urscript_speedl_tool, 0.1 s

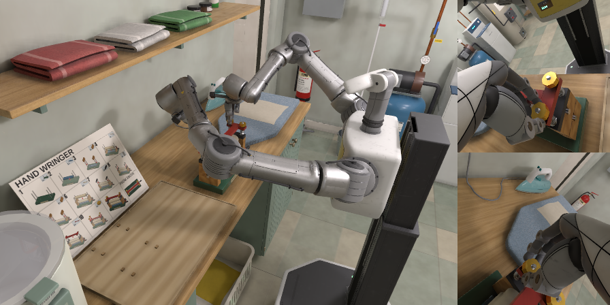R 24 692 1337, 0 100 0, 4 0 100, 18, tips 16 33 134, 27 65 135, 7 68 135, -11 46 60. L -85 692 1117, 1 100 1, -95 1 -31, 14, tips 16 -36 133, 25 -71 137, 6 -59 133, -11 -47 60. Base. Camera 1747, 1 54 84, 100 -3 0

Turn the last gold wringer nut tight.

speedl(in_tool([0.000, 0.000, 0.000, 0.00, 0.00, 0.00]), a=5) # right
rq_move(249) # right
set_thumb([0.000, 0.000, 0.000]) # right
set_index([0.000, 0.000, 0.000]) # right
set_middle([0.000, 0.000, 0.000]) # right
set_ring([0.000, 0.000, 0.000]) # right
speedl(in_tool([0.000, 0.000, 0.000, 0.00, 0.00, 0.00]), a=5) # left
rq_move(255) # left
set_thumb([0.000, 0.000, 0.000]) # left
set_index([0.000, 0.000, 0.000]) # left
set_middle([0.000, 0.000, 0.000]) # left
set_ring([0.000, 0.000, 0.000]) # left
set_base([-0.003, 0.001, 0.01])
